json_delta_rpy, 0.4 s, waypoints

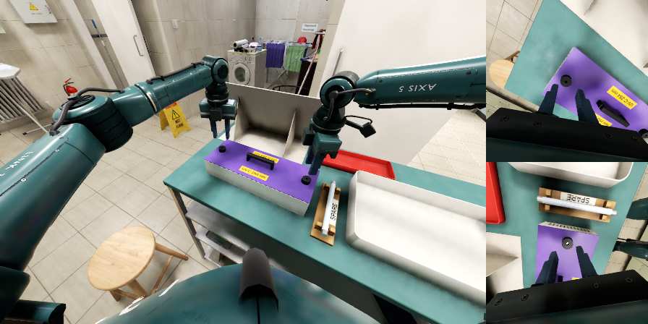R 465 -169 146, -1 0 -100, -100 5 1, 35. L 605 115 149, 1 0 -100, -6 -100 0, 35. Base. Camera 113 5 466, 74 5 -67, 6 -100 0

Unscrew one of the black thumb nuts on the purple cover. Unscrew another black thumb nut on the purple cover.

{"right": {"position": {"x": -2.1, "y": -0.7, "z": -53.6}, "rotation": {"roll": 0.5, "pitch": 0.0, "yaw": -0.5}}, "left": {"position": {"x": -0.3, "y": 2.4, "z": -48.1}}}
